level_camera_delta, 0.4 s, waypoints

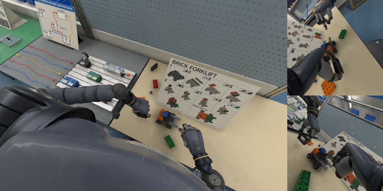R 186 587 117, -13 78 61, -17 -62 76, 0, tips 21 44 81, 18 47 124, 6 44 75, -10 40 66, -22 39 60. L -11 630 210, 0 100 0, -96 0 26, 39, tips 15 -11 124, 15 -85 126, 6 -45 63, -10 -42 56, -22 -42 51. Base. Head 25 62. Camera 1493, 0 88 47, 100 0 0

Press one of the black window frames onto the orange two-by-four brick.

R481517558484489497500t500500499i500501501m500500500r500500500l500500500 L507469501500474500485t500488499i501512500m500500500r500500500l500500500 B500500500 E499500
